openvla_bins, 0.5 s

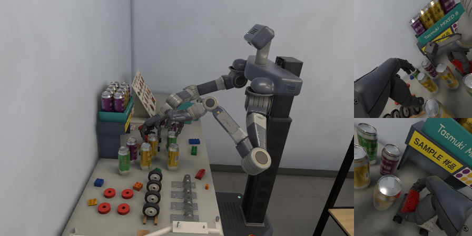R -141 107 1344, -6 95 29, -100 -6 -2, 57, tips 14 10 124, 23 82 125, 6 82 125, -10 43 56, -22 42 50. L -41 59 1154, -43 82 38, 90 39 18, 73, tips 15 -3 124, 24 -91 125, 6 -91 125, -10 -40 66, -21 -39 59. Base. Camera 1568, 6 -91 -42

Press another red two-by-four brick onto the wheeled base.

130 140 132 128 130 129 112 129 129 127 128 128 128 128 128 128 128 128 128 128 128 128 128 128 128 128 128 128 193 128 128 128 128 128 128 128 128 128 128 128 128 128 128 128 128 128 128
